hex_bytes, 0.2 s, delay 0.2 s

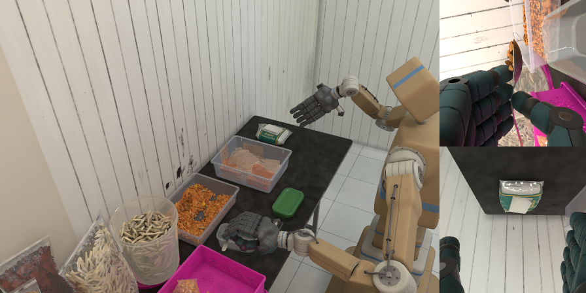R 375 1065 1778, -65 64 40, -52 0 -85, 156, tips 0 -96 181, 43 93 184, 14 93 184, -14 93 184, -43 93 184. L -21 1136 1036, -94 11 33, 4 98 -20, 0, tips 0 11 178, 43 -10 183, 14 -10 183, -14 -10 183, -43 -10 183. Camera 2031, -4 58 81, 100 6 0

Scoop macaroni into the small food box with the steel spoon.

8008008008008008000008008008008008008008008008008008008008008008008108548096E17AA926FFF800800800800800800800800800800800800800800800
